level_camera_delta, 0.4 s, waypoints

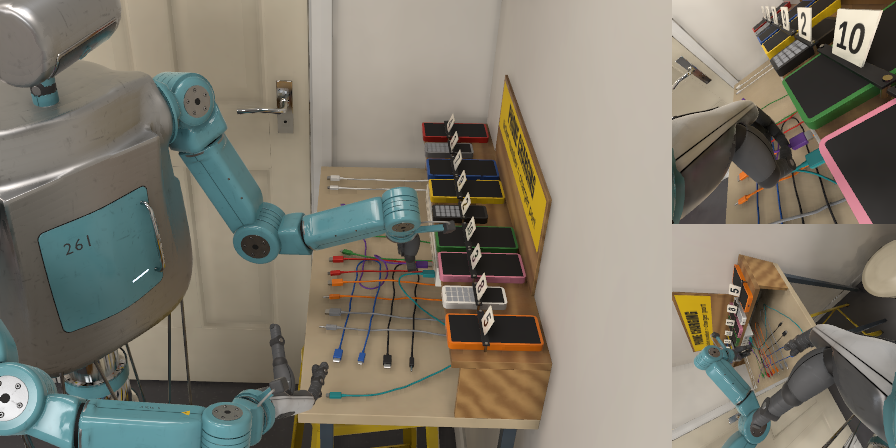R -54 871 932, 8 -21 98, 58 80 12, 96, tips 15 -12 123, 21 106 124, 4 106 125. L 157 995 1314, 14 99 -7, 7 -8 -99, 0, tips 17 -38 106, 19 -50 108, 6 -45 63. Base. Camera 1072, 0 56 83, 100 0 0

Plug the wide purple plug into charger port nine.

R500500500t500500500 L504499500506498502501t503483489i504516488m500500500
